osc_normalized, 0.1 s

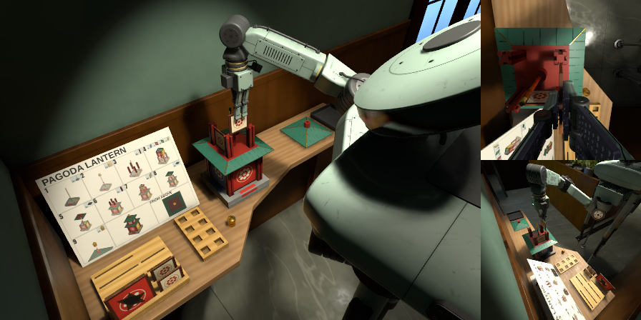R 691 -148 346, -1 0 -100, -99 13 1, 3. Base. Camera 56 422 889, 56 -50 -66, -69 -73 -4

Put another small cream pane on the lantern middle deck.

[0.000, -0.002, -0.004, -0.002, -0.006, 0.000, 1.00, 0.000, 0.000, 0.000]
